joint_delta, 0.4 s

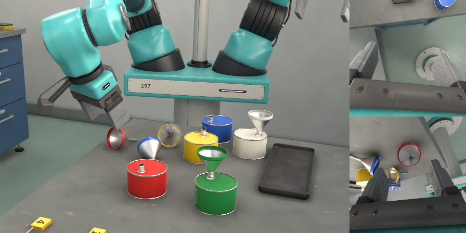R joints -8 66 49 -1 86 -131, 752 -134 81, -36 26 -90, -60 -80 0, 71. L joints -3 5 126 -17 24 164, 506 308 277, 44 -21 -88, -47 -88 -3, 94. Camera 1622 102 382, -94 -11 -32, -12 99 3

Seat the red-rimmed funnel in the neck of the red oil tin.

R501499513498490500500
